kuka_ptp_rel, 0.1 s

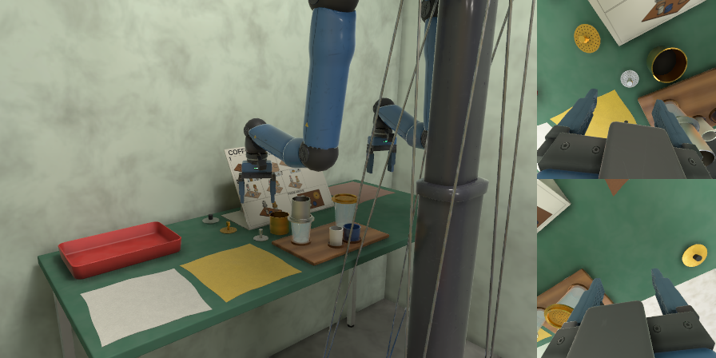R joints 22 -12 119 1 -108 0, 336 -316 180, 0 1 -100, -37 -93 -1, 76. L joints -7 1 99 0 -100 -30, 439 174 138, 0 0 -100, -60 -80 0, 88. Torso joints 842. Base. Camera -635 949 552, 77 -59 -26, -61 -79 -1

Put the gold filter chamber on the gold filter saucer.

R: PTP_REL {A1 4.16, A2 0.61, A3 -0.69, A4 -0.11, A5 -0.29, A6 -2.04}
L: PTP_REL {A1 -2.24, A2 0.64, A3 -1.49, A4 -0.28, A5 0.72, A6 0.19}
